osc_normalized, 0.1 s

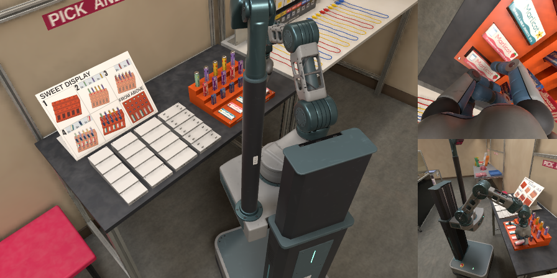R 568 -155 906, 10 1 -100, 90 43 9, 0, tips 0 23 127, 22 0 160, 0 -18 94, -21 0 160. Base. Camera -615 425 1875, 68 -18 -71, -31 -95 -6

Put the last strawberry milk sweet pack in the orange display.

[-0.004, -0.003, -0.007, 0.008, -0.016, -0.001, 1.00, 0.000, 0.000, 0.000, 0.000, 0.000, 0.000, 0.000, 0.000, 0.000, 0.000, 0.000, 0.000, 0.000, 0.000, 0.000]
